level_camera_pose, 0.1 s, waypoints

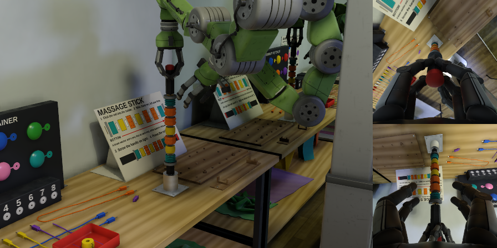R 19 335 1464, -48 78 39, -63 0 -78, 70, tips 18 -43 147, 18 43 147, -18 43 147, -18 -43 147. L -55 267 1523, 0 100 0, 99 0 14, 0, tips 19 7 145, 18 -9 145, -18 -6 145, -18 6 146. Base. Camera 1414, 0 28 96, 100 0 0
R505584616452578539437500422070t500500500i500500500m500500500r500500500 L486567631500600500599500514000t500500500i500500500m500500500r500500500 B500500500

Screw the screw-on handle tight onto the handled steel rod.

Rr500501500 L486566631500600500599500513000t499497498i500508496m500509496r500489494
